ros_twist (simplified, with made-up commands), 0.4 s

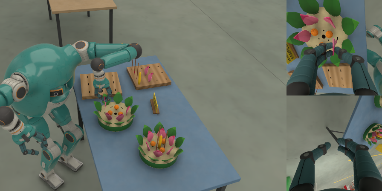R 462 -403 1011, 27 30 -91, 22 90 37, 17, tips 0 -18 146, 12 16 146, -12 17 146. L 380 109 908, 13 7 -99, -81 -56 -15, 0, tips 0 8 145, 12 -10 147, -12 -10 146. Base. Camera 1225 -843 2024, -40 65 -65, 81 58 8

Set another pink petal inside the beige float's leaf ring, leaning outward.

right_twist: {linear: {x: 0.000, y: 0.000, z: 0.000}, angular: {x: 0.00, y: 0.00, z: 0.00}}
right_gripper: {position: 0.017}
right_thumb: {thumb_x: 0.000, thumb_y: 0.000, thumb_z: 0.000}
right_index: {index_x: 0.000, index_y: 0.000, index_z: 0.000}
right_middle: {middle_x: 0.000, middle_y: 0.000, middle_z: 0.000}
left_twist: {linear: {x: 0.001, y: -0.005, z: -0.033}, angular: {x: 0.03, y: -0.01, z: -0.12}}
left_gripper: {position: 0.000}
left_thumb: {thumb_x: 0.000, thumb_y: 0.000, thumb_z: 0.000}
left_index: {index_x: 0.000, index_y: 0.000, index_z: 0.000}
left_middle: {middle_x: 0.000, middle_y: 0.000, middle_z: 0.000}
cmd_vel: {linear: {x: 0.000, y: 0.000}, angular: {z: 0.000}}
